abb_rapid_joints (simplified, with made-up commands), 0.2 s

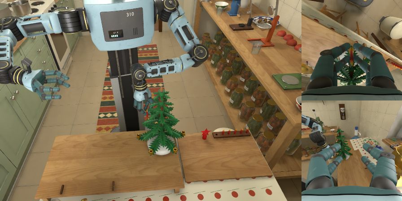R joints 103 106 -112 114 163 -55 0, 420 -293 478, 42 89 -21, 91 -43 0, 50, tips 19 -33 131, 19 33 131, -19 33 131, -19 -33 131. L joints 50 25 -88 114 41 -94 16, 343 33 191, 16 6 -98, -32 95 1, 5, tips 19 11 131, 19 -10 131, -19 -11 131, -19 11 132. Torso joints 849. Base. Camera 1089 -117 948, -72 18 -67, 26 97 -2
T_ROB_R: MoveAbsJ [102.7,105.9,-111.6,114.1,163.5,-54.9,-0.5], v10, fine, tool0;
T_ROB_R: g_MoveTo 50.0;
T_ROB_R: Set_thumb [18.6,-32.9,131.0];
T_ROB_R: Set_index [18.6,33.3,131.0];
T_ROB_R: Set_middle [-18.6,33.0,131.2];
T_ROB_R: Set_ring [-18.6,-33.3,131.2];
T_ROB_L: MoveAbsJ [50.2,24.6,-87.7,113.6,41.4,-94.1,16.2], v10, fine, tool0;
T_ROB_L: g_MoveTo 5.3;
T_ROB_L: Set_thumb [18.6,11.0,131.1];
T_ROB_L: Set_index [18.6,-10.5,131.0];
T_ROB_L: Set_middle [-18.6,-11.1,131.1];
T_ROB_L: Set_ring [-18.6,11.2,131.7];
Set_torso [849.1];
Set_base [0.0,0.0,0.0];

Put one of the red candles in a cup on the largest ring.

T_ROB_R: MoveAbsJ [102.7,105.9,-111.6,114.0,163.5,-54.9,-0.5], v10, fine, tool0;
T_ROB_R: Set_middle [-18.6,32.1,130.6];
T_ROB_R: Set_ring [-18.6,-33.2,131.2];
T_ROB_L: MoveAbsJ [50.1,25.0,-87.6,113.4,41.3,-93.3,15.8], v20, fine, tool0;
T_ROB_L: g_MoveTo 5.6;
T_ROB_L: Set_thumb [18.6,11.2,131.2];
T_ROB_L: Set_index [18.6,-11.1,131.5];
T_ROB_L: Set_middle [-18.6,-6.4,129.4];
T_ROB_L: Set_ring [-18.6,6.4,130.2];
Set_base [-0.2,-0.1,0.0];
